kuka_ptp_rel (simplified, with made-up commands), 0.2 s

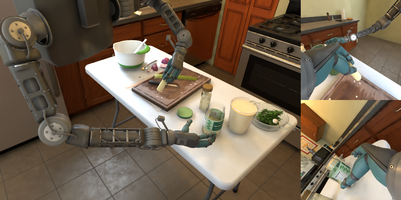R joints 26 12 -60 71 59 7 57, 557 132 865, 13 98 -13, 99 -13 -1, 96, tips 16 -12 123, 21 106 124, 4 107 125, -13 107 122. L joints 94 106 -126 128 126 -46 -44, 267 287 939, -35 -41 -84, -69 72 -6, 16, tips 19 -31 125, 21 -58 125, 4 -66 127, -13 -56 121. Torso joints 473. Base. Camera 785 -535 1517, -48 64 -60, 80 60 0

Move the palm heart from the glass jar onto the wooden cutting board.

L: PTP_REL {A1 -6.44, A2 -1.16, A3 -0.41, A4 -2.19, A5 3.50, A6 3.65, A7 -8.03}
L: GRIP(12.1)
